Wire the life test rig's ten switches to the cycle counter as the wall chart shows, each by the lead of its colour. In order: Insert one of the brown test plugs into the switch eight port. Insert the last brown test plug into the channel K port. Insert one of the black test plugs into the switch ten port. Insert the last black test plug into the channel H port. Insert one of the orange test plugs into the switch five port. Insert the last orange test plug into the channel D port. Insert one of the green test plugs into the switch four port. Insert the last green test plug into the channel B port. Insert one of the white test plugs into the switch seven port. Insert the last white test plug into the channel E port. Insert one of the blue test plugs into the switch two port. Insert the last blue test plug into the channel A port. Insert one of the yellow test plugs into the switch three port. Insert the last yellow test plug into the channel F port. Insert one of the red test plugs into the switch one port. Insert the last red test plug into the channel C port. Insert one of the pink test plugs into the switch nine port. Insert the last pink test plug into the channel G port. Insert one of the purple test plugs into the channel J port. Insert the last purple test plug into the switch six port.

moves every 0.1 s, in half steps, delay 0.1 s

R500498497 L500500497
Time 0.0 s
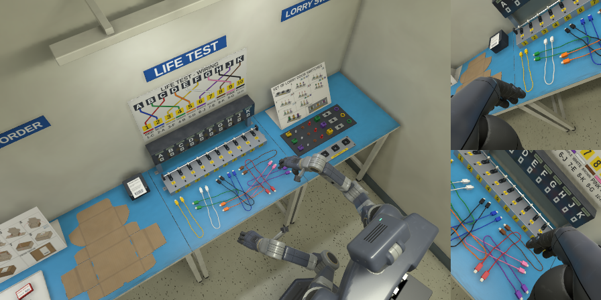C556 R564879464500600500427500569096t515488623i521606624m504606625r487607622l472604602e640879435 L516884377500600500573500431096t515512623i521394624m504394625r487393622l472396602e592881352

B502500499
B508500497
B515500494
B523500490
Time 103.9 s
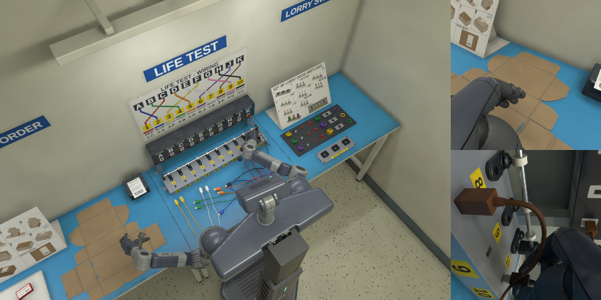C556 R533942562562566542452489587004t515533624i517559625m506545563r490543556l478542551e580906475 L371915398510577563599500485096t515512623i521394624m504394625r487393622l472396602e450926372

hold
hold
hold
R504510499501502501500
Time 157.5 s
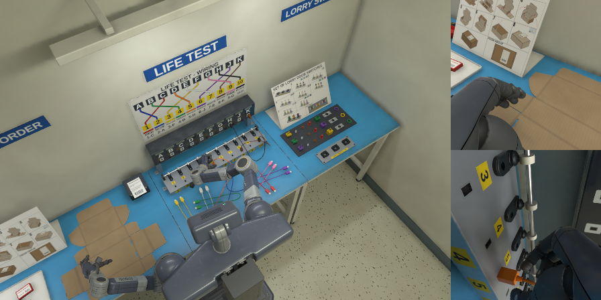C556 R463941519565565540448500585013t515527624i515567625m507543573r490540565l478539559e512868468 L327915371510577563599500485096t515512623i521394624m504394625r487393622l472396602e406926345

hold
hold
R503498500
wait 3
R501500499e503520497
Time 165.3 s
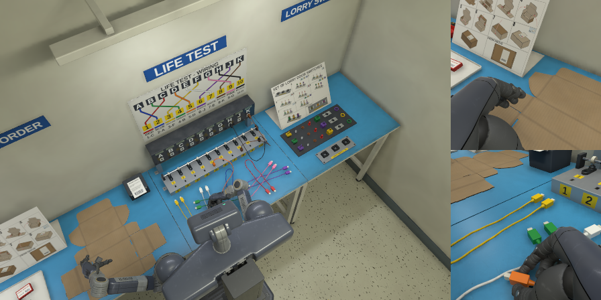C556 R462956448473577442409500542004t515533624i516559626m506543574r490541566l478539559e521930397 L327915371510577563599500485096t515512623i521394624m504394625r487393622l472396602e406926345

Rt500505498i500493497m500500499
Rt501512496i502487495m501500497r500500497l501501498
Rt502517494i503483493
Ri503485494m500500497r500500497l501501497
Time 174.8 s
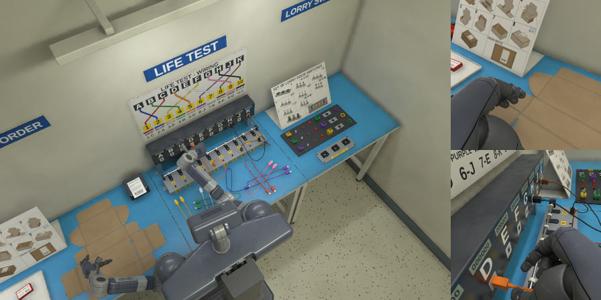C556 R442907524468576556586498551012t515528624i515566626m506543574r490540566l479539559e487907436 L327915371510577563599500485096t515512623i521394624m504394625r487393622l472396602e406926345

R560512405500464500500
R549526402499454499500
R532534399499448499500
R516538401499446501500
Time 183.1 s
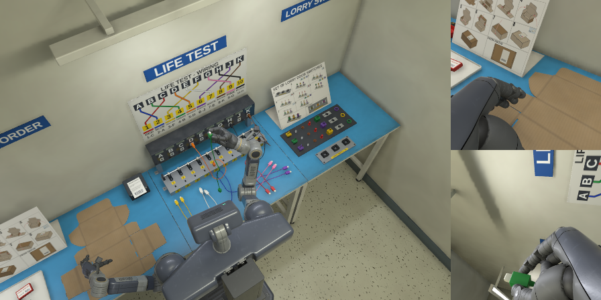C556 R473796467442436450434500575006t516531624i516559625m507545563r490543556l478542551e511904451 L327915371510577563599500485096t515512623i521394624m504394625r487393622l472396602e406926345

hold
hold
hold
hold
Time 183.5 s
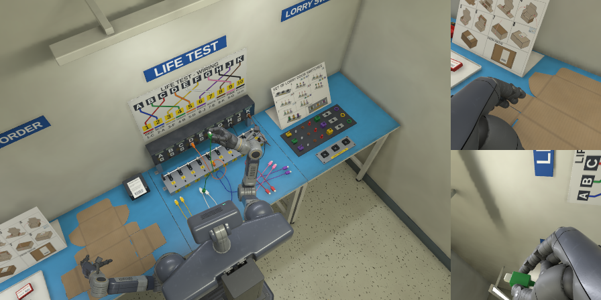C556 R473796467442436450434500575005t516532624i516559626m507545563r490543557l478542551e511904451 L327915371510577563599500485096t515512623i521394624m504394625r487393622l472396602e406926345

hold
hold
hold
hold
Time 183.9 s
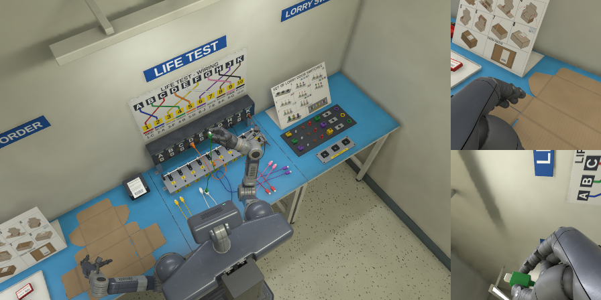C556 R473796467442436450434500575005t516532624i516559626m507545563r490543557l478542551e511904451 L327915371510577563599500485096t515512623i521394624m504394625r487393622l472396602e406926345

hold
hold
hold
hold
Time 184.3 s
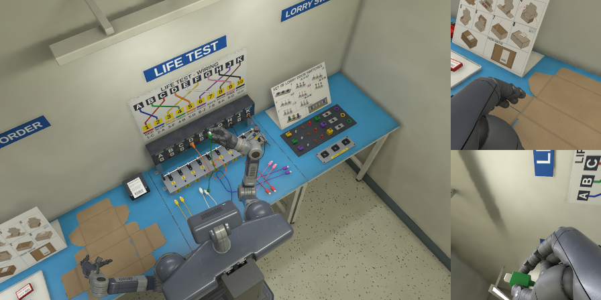C556 R473796467442436450434500575005t516532624i516559626m507545563r490543557l478542551e511904451 L327915371510577563599500485096t515512623i521394624m504394625r487393622l472396602e406926345

hold
hold
hold
hold
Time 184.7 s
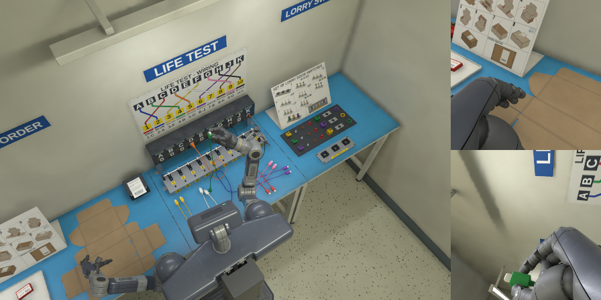C556 R473796467442436450434500575005t516532624i516559626m507545563r490543557l478542551e511904451 L327915371510577563599500485096t515512623i521394624m504394625r487393622l472396602e406926345

hold
hold
hold
hold
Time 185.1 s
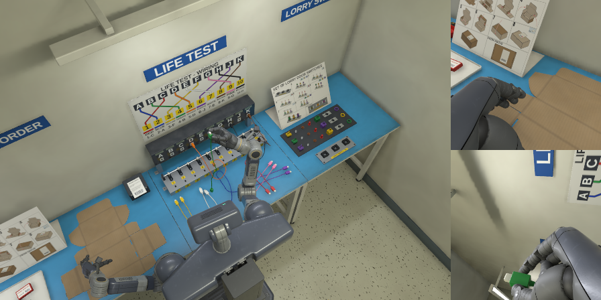C556 R473796467442436450434500575005t516532624i516559626m507545563r490543557l478542551e511904451 L327915371510577563599500485096t515512623i521394624m504394625r487393622l472396602e406926345

hold
hold
hold
hold
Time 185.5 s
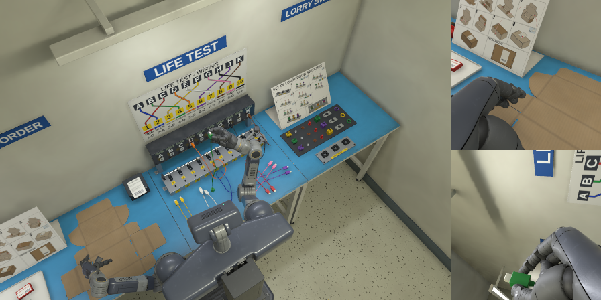C556 R473796467442436450434500575005t516532624i516559626m507545563r490543557l478542551e511904451 L327915371510577563599500485096t515512623i521394624m504394625r487393622l472396602e406926345

hold
hold
hold
hold
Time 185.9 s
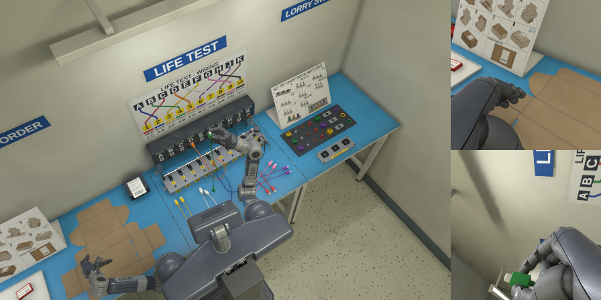C556 R473796467442436450434500575005t516532624i516559626m507545563r490543557l478542551e511904451 L327915371510577563599500485096t515512623i521394624m504394625r487393622l472396602e406926345

R499498496
R479500482
R457502464
R433504446
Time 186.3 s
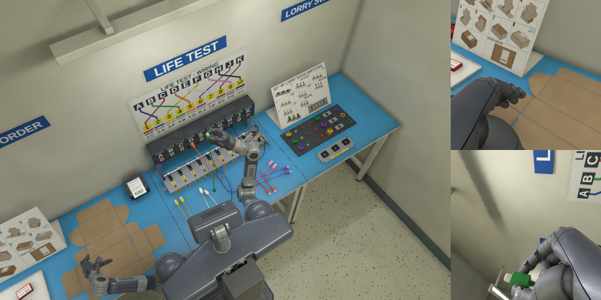C556 R470797465442436450434500575005t516532624i516559626m507545563r490543557l478542551e510905450 L328915371510577563599500485096t515512623i521394624m504394625r487393622l472396602e406926345

R414506433
R409508425
R410516423501500499500t501508498i502491497
R422536429508500491500t501510497i502489496
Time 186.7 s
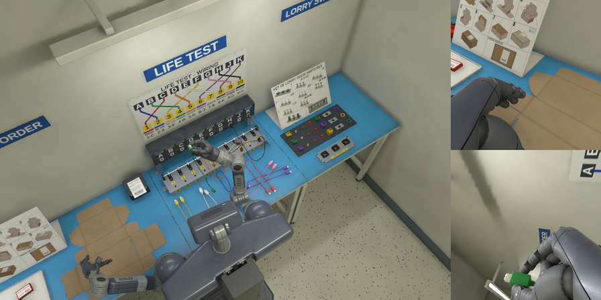C556 R450798450442436449434500575005t516532624i516559626m507545563r490543557l478542552e502908444 L327915371510577563599500485096t515512623i521394624m504394625r487393622l472396602e406926345

R437558436517500480500t501512497i502487495m500500499r500500499
R468582455527500470500t502514496i502486495l500500499
R494600477534500463500t502516495i503485494
R506602497538500459500
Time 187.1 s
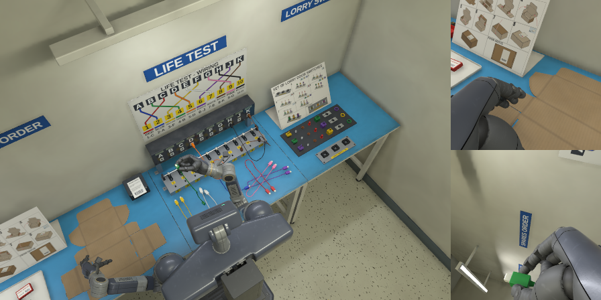C556 R438814438433455441434500575005t516532624i516558625m507545563r490543556l478542551e501914437 L327915371510577563599500485096t515512623i521394624m504394625r487393622l472396602e406926345

R507594510539500457500i502484494
R506582528538500456500
R505568544538500456500
R503556554539498457500e527454558
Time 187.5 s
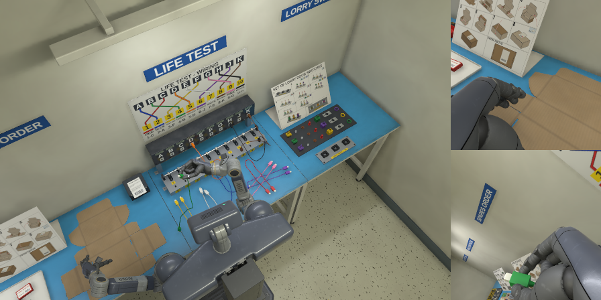C556 R438836442424498435435500576005t516532624i516558625m507545562r490543556l478542551e510915439 L327915371510577563599500485096t515512623i521394624m504394625r487393622l472396602e406926345

R503548559539500457500
R503542562538500456500
R502540561538500456500
R502540558539500457500
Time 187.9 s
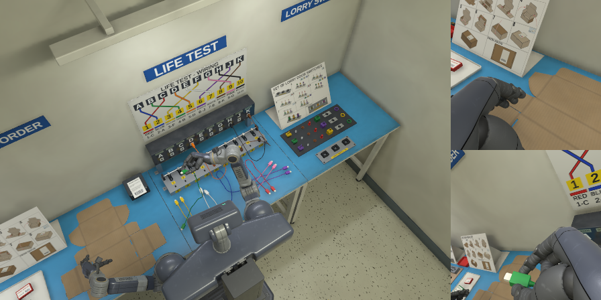C556 R439849456432541439434500575005t516532624i516558625m507545562r490543556l478542551e515904452 L327915371510577563599500485096t515512623i521394624m504394625r487393622l472396602e406926345

R502542555539502457500
R502546549539502457500
R500552545538502456500
R502556541536504454500
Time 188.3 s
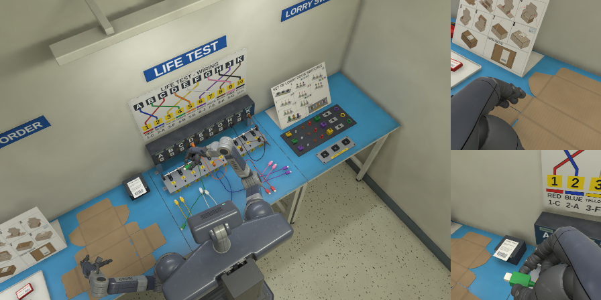C556 R440861469452577457434501575005t516532624i516558625m507545562r490543556l478542551e518892460 L327915371510577563599500485096t515512623i521394624m504394625r487393622l472396602e406926345

R503560534536506454500e509464517
R505564530535506456500
R505568527533506454500
R502570524533504454500
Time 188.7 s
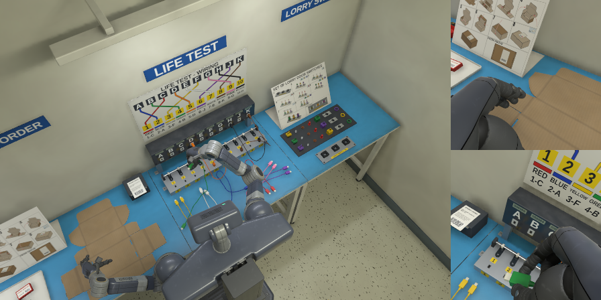C556 R441876478482597482438503578005t516532624i516558625m507545562r490543556l478542551e519884464 L327915371510577563599500485096t515512623i521394624m504394625r487393622l472396602e407926345

R502574524536504454500
R502578527536506454500
R500582525535506456500e483488503
R500588525533504454500e479492502
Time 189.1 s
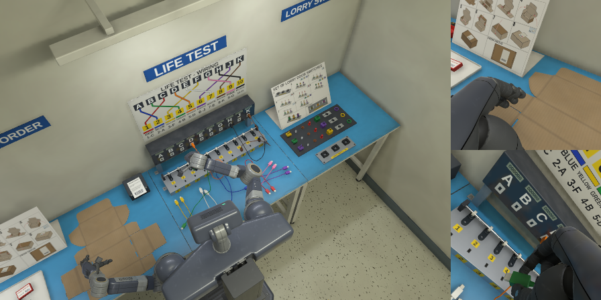C556 R443894485518598508442504582005t516532624i516558625m507545562r490543556l478542551e517882465 L327915371510577563599500485096t515512623i521394624m504394625r487393622l472396602e407926345

R500592528533504454500e469500497
R498600534535504456500e460508492
R495608540534504457500e452514486
R486608551531504460500e439516479
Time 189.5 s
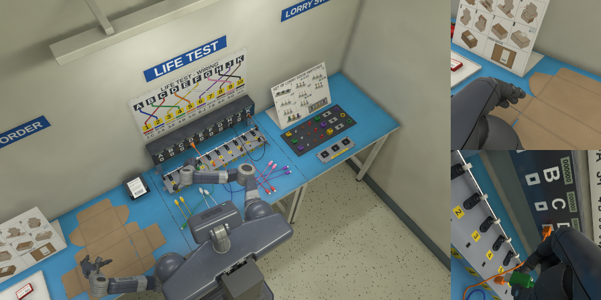C556 R443918495555577533447502585005t516532624i516558625m507545562r490543556l478542551e507882463 L327915371510577563599500485096t515512623i521394624m504394625r487393622l472396602e406926345

R482602558528504466500e430520471
R491592550517502480500e453524474
R506580534e486526483
R524550527
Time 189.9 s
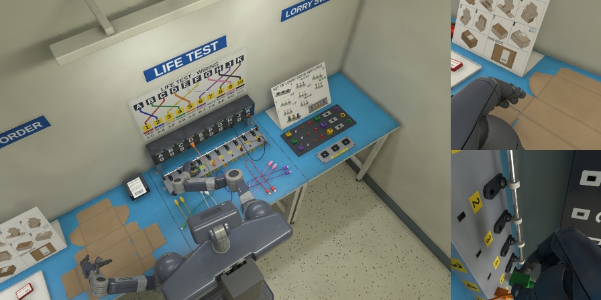C556 R441936505568561541449500586005t516532624i516558625m507545562r490543556l478542551e497885459 L327915371510577563599500485096t515512623i521394624m504394625r487393622l472396602e406926345

R534520522
R531506517t501514496i502487495
R523500511t500508498i501492498
Rt500507498i501494498
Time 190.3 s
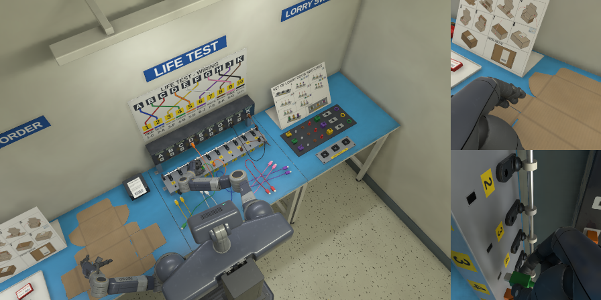C556 R447941510567562540449500586005t516532624i516558625m507545562r490543556l478542551e502888459 L328915371510577563599500485096t515512623i521394624m504394625r487393622l472396602e406926345

Rm500500501l501500501
Ri501493498r500500501
R504500499
hold
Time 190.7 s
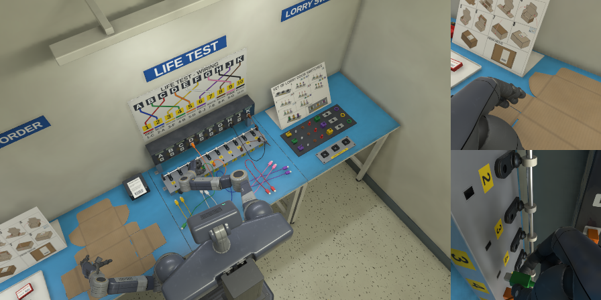C556 R448940510567562541448500586005t516532624i516560625m507545563r490543556l478542551e503888460 L327915371510577563599500485096t515512623i521394624m504394625r487393622l472396602e406926345

R503502500500496500500
R503504500
R504506499499496499500
R503506500
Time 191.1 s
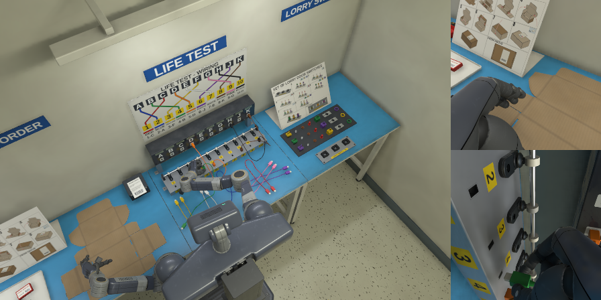C556 R448941510567562542447500585005t516532624i516560626m507545563r490543557l478542552e504889460 L327915371510577563599500485096t515512623i521394624m504394625r487393622l472396602e406926345

hold
hold
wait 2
R501502499500500503500
R503504497501502504500
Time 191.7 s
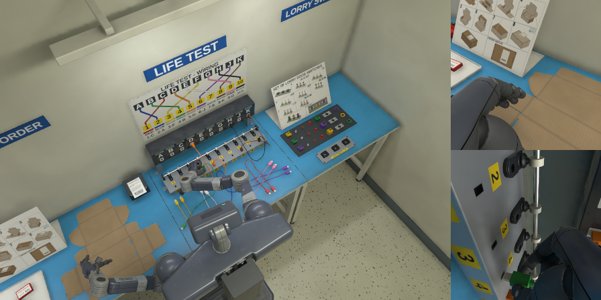C556 R448942511566562542446501584005t516532624i516560626m507545563r490543557l478542552e504889460 L327915371510577563599500485096t515512623i521394624m504394625r487393622l472396602e406926345

R503508497503502503500
R503510497
R503506497
Ri501490497
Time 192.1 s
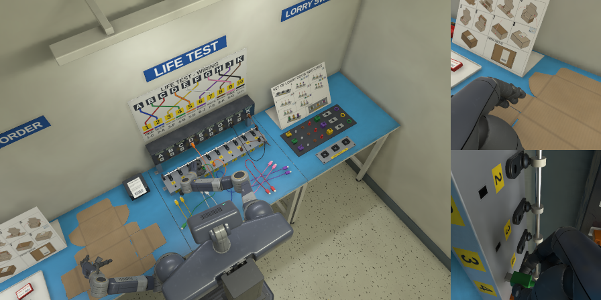C556 R448944510566562542447499585005t515532624i516560626m507545563r490543557l478542552e504890459 L327915371510577563599500485096t515512623i521394624m504394625r487393622l472396602e406926345

Rt502509498i502488496r500500499
R504504499500500500500t502511497i502486495
Rt503513496i503484494l500500499
R503510497503500503500t503515495i503483493
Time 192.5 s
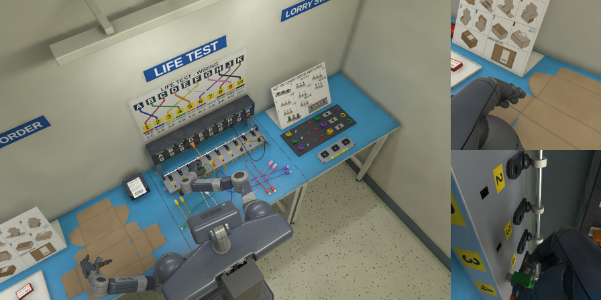C556 R448944510566562543446499584005t515532624i516559625m507545563r490543556l478542551e504890459 L327915371510577563599500485096t515512623i521394624m504394625r487393622l472396602e406926345

R504514496504500504500i503483494m500500499
hold
R506508497
hold
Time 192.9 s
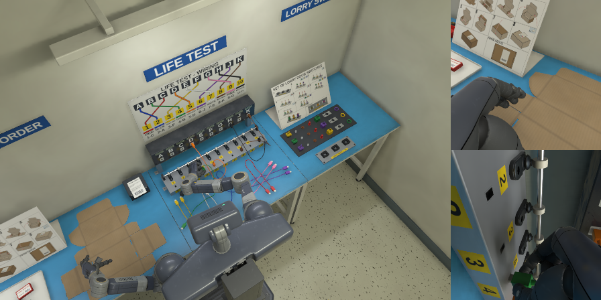C556 R448945510565562545446495584004t515533623i516559625m507545563r490543556l478542551e504891459 L327915371510577563599500485096t515512623i521394624m504394625r487393622l472396602e406926345

hold
R510510496504500504500t504522492i505474488m500500501l501500501
R514514494510500507500t505529488i506468484
R514520491510500507500t506529487i507468483
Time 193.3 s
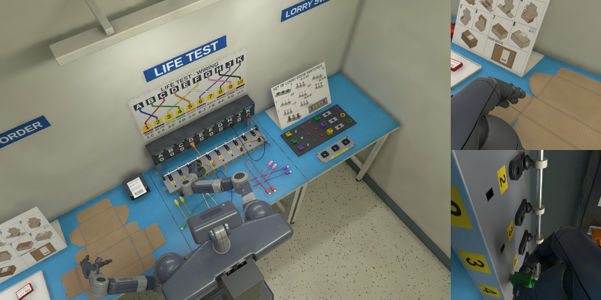C556 R448945510564562546446493584004t515533623i516560626m507545562r490543556l478542551e505891458 L327915371510577563599500485096t515512623i521394624m504394625r487393622l472396602e406926345

R513526490510500507500t506529487i507467483 L503498500
R513530490509502508500
R513534490507502507500t505528487m500500499l500500499e501512493
R510532493
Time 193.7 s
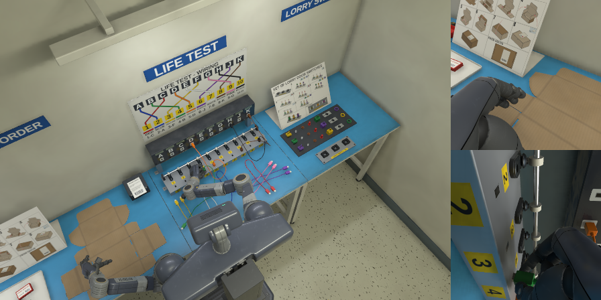C556 R449946509560560553447481582002t513536622i515561626m507545563r490543556l478542551e507894457 L327915371510577563599500485096t515512623i521394624m504394625r487393622l472396602e406926345

R510528496
R511526497493500499500
hold
hold
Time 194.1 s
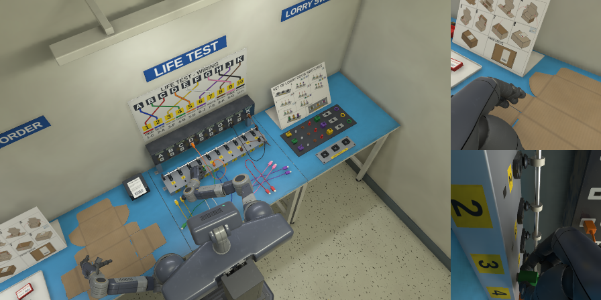C556 R449947509559559555447478582000t509539621i515564626m507545562r490543556l478542551e506894457 L327915371510577563599500485096t515512623i521394624m504394625r487393622l472396602e406926345

hold
R506510497486502494500t509521491i507466484
R501504501477502489500t504510497i503484495
R499500504474500486500t499500500i500501500
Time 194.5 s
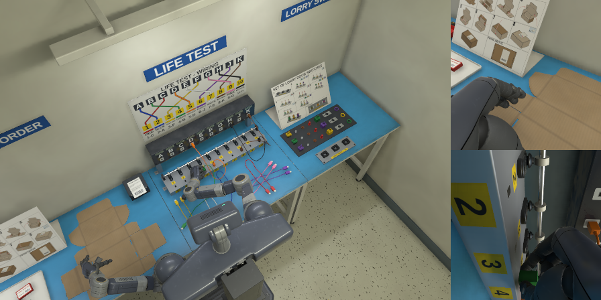C556 R449948509560560552447482583000t508539621i515564626m507545562r490543556l478542551e506894457 L327915371510577563599500485096t515512623i521394624m504394625r487393622l472396602e406926345

R497496506476500488500t499499499i500502500
R499498504484500493500t499499499i500504500
Rt499499499i499504500
Rt499499499i499505500
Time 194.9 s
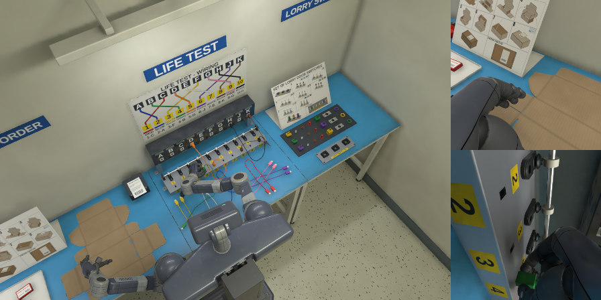C556 R448947510566562542446499584005t509534622i515564626m507545562r490543556l478542551e504891458 L327915371510577563599500485096t515512623i521394624m504394625r487393622l472396602e406926345

Ri499506500
hold
Ri500504500
R501498499
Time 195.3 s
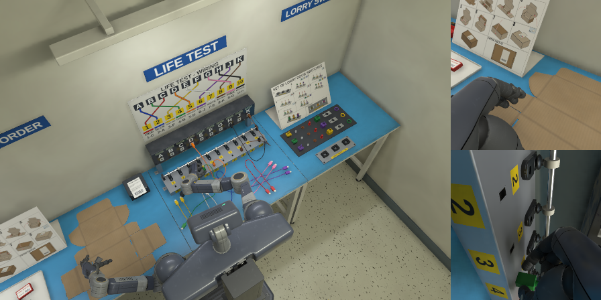C556 R448947510565563542446499584009t508533621i514569626m507545562r490543556l478542551e504891458 L327915371510577563599500485096t515512623i521394624m504394625r487393622l472396602e406926345

R493494493t500501499
R483488486t500501500
R481472476i500498500
R487452468t502499502i500497500m500499504r500498502l500499501
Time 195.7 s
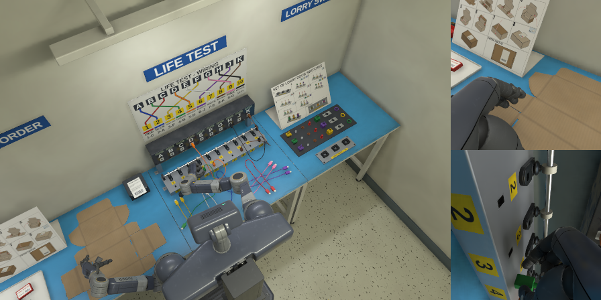C556 R446946508565563542446499584010t508534620i514572626m507545562r490543556l478542551e502891458 L327915371510577563599500485096t515512623i521394624m504394625r487393622l472396602e406926345

R504432456494502500500t505496503i501496500m500498507r500498506l501498505e509476514
R525422446486502503500t506495503i501496500m499499509r500500505l500498504e530474521
R539434437469502509500m500498504r500499504l501499506e547486518
R540456430452502512500t503498501i500498499m500500502r500500502e551500511
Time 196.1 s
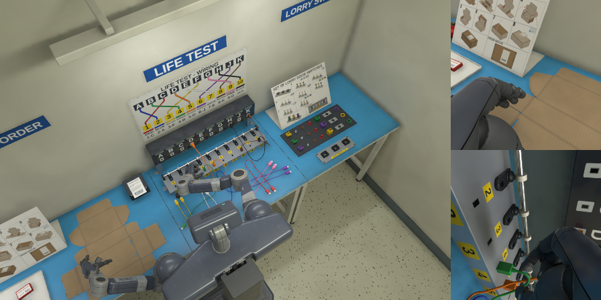C556 R446933499565566539446503584010t512530623i515568626m507543569r490541560l478540554e505887461 L327915371510577563599500485096t515512623i521394624m504394625r487393622l472396602e406926345

R520474428446498512500m500500502r500500502l501499504e531508503
R498488425446496515500t501499500m499501504r500500502l500500502e513514496
R485494427446494518500r500500502
R479498429448490522500m500501502r500500502l500500501
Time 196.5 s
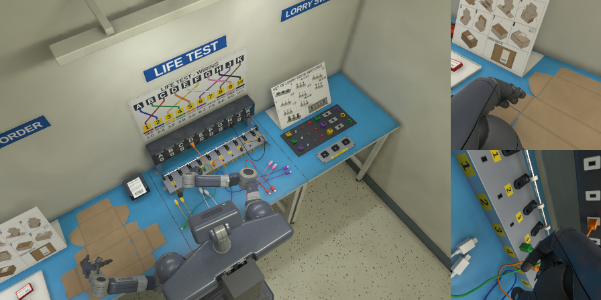C556 R449927482556582512443528577011t515528624i515566625m506543572r490541563l479539559e513888462 L328915371510577563599500485096t515512623i521394624m504394625r487393622l472396602e406926345

R478500431452488526500r500500502
R478502434454488530500
R477504435459488536500
R477506435464490540500e532550467
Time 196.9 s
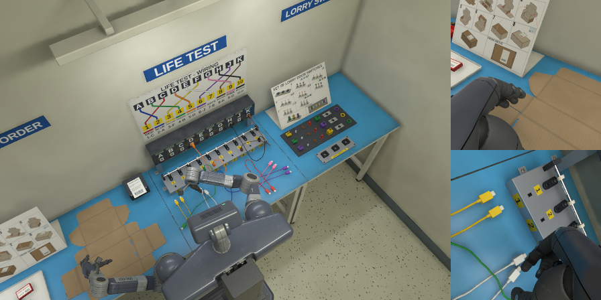C556 R443927465539590484430541558012t515528624i515566625m506543574r490541565l479539560e516896458 L327915371510577563599500485096t515512623i521394624m504394625r487393622l472396602e406926345

R475508434468494544500
R475510434471496547500
R477514432472500548500
R475522431474506550500
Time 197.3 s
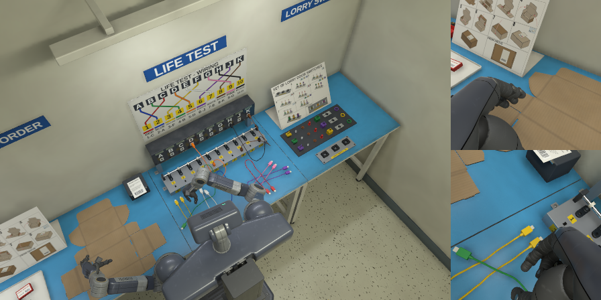C556 R436929450510592462415528545012t515528624i515566625m507543574r490541566l479539560e523909447 L327915371510577563599500485096t515512623i521394624m504394625r487393622l472396602e406926345

R477538432475508548500
R480554438476510544500
R485562461483508528500
R494562483492504514500
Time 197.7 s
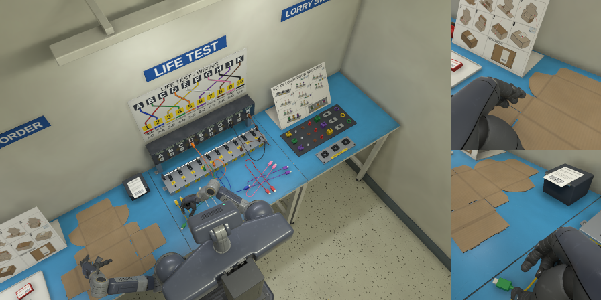C556 R429937435475580446412504547012t515528624i515566625m507543574r490541566l479539560e530926419 L327915371510577563599500485096t515512623i521394624m504394625r487393622l472396602e406926345

R501550496
R503534500
R503518500
hold
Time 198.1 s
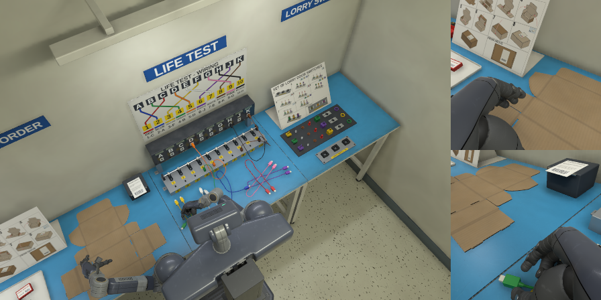C556 R428948433469577443412500548012t515528624i515566625m507543574r490541566l479539560e529929408 L327915371510577563599500485096t515512623i521394624m504394625r487393622l472396602e406926345

hold
hold
R490504490
R479510482500502500500e499498507
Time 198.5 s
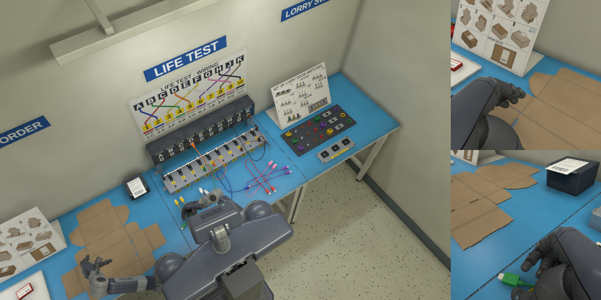C556 R427949433469577444412500548012t515528624i515566625m507543574r490541566l479539560e529929407 L327915371510577563599500485096t515512623i521394624m504394625r487393622l472396602e406926345

R479518479e500500503
R484524485
R491524492
R499520496
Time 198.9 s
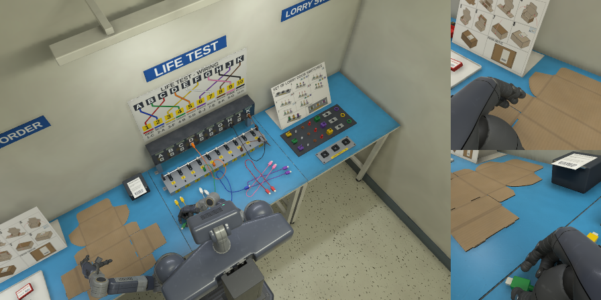C556 R423953429469577444413501549012t515528624i515566625m507543574r490541566l479539560e529929408 L327915371510577563599500485096t515512623i521394624m504394625r487393622l472396602e406926345

R501516499
R503510500
R503504500
R503502500
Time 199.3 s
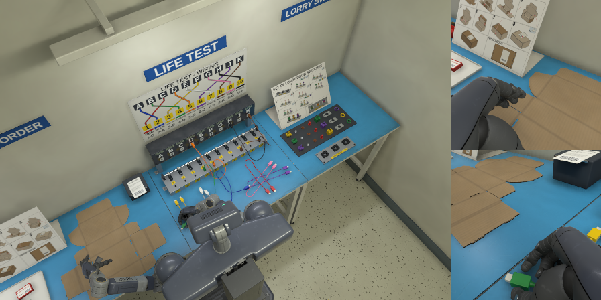C556 R423957429469577444413500549012t515528624i515566625m507543574r490541566l479539560e528929407 L327915371510577563599500485096t515512623i521394624m504394625r487393622l472396602e406926345

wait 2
Rt500503500i500497500
Rt500504500i500496500
hold
Rt500504500i500496500
